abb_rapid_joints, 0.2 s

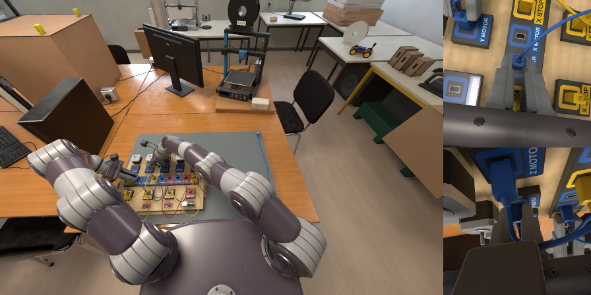R joints -45 69 27 19 44 43 107, 458 351 73, -1 66 -76, -100 -1 0, 14. L joints 49 55 15 69 -154 -73 -154, 388 418 73, 1 -63 -78, -100 0 -2, 14. Torso joints 625. Base. Camera 13 -4 765, 62 -2 -78, -3 -100 0
T_ROB_R: MoveAbsJ [-44.5,69.2,27.0,18.6,43.6,43.1,107.2], vmax, fine, tool0;
T_ROB_R: g_MoveTo 13.6;
T_ROB_L: MoveAbsJ [48.6,55.3,15.4,68.8,-153.5,-73.3,-154.1], vmax, fine, tool0;
T_ROB_L: g_MoveTo 13.6;
Set_torso [625.1];
Set_base [0.0,0.0,0.0];

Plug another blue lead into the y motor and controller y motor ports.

T_ROB_R: MoveAbsJ [-44.7,69.8,25.5,19.3,41.8,43.9,109.0], vmax, fine, tool0;
T_ROB_R: g_MoveTo 0.0;
T_ROB_L: MoveAbsJ [48.3,54.5,15.7,69.6,-153.9,-72.4,-153.7], vmax, fine, tool0;
T_ROB_L: g_MoveTo 0.0;
Set_torso [623.8];
